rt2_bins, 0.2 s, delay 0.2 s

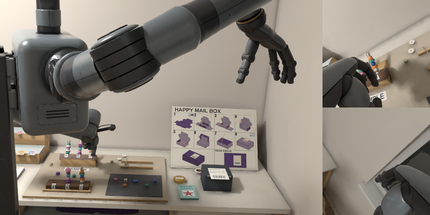R 497 -346 607, 0 0 -100, 100 0 0, 96, tips 17 -13 122, 29 106 123, 6 107 125, -18 107 121. L 276 440 106, 1 -1 -100, -12 -99 1, 11, tips 18 -27 107, 26 -66 109, 6 -44 75, -13 -40 67. Base. Camera -92 -1062 782, 40 87 -28, 91 -40 5

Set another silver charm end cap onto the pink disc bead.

0 128 128 128 128 128 128 0 128 128 128 128 128 128 128 128 128 128 128 128 155 149 117 128 128 128 227 128 128 128 128 128 128 128 128 128 128 128 128 128 128 128
